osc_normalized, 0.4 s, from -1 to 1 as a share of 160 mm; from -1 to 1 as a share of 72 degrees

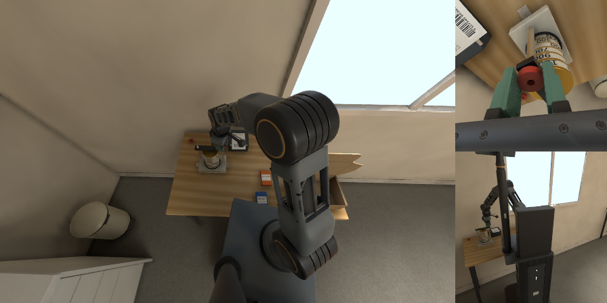R 390 299 203, 0 0 -100, -99 16 0, 28. Base. Head 13 58. Camera 7 183 782, 52 12 -85, 23 -97 0

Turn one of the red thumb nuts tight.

[0.001, 0.000, 0.006, 0.004, -0.006, -0.216, 0.18, 0.000, 0.000, 0.000, 0.000, 0.000]
